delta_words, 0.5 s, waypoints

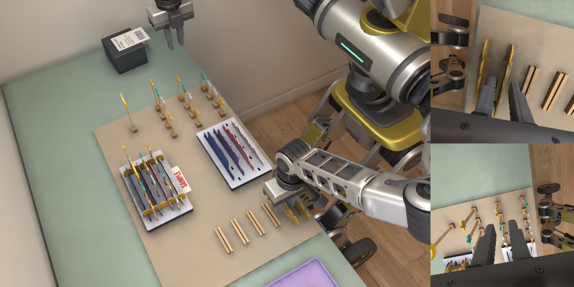R -149 705 876, 0 100 0, 88 0 47, 20. L 124 885 463, 0 100 0, -88 0 -47, 20. Base. Camera 920, -4 80 60, 100 6 0

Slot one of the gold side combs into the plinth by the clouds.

R right 0 L up 1 close 20 B500500500
